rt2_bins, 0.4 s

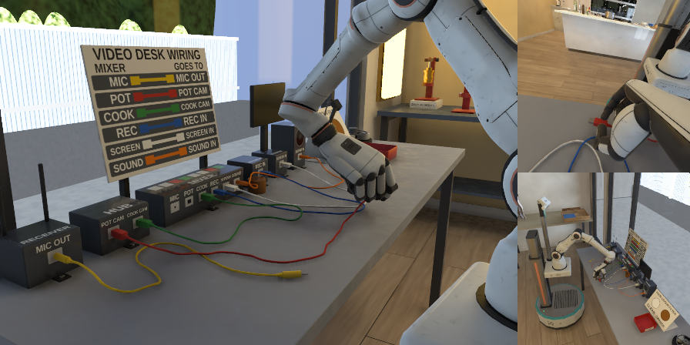R 484 -309 34, -3 -42 -91, -100 5 0, 2, tips 25 46 155, 26 77 158, 9 62 91, -14 59 81, -31 59 73. Base. Camera -19 665 372, 65 -72 -25, -74 -67 0

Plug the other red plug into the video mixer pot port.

0 139 135 173 129 126 181 255 128 129 128 128 128 128 128 129 127 128 129 128 128 128 128 128 128 128
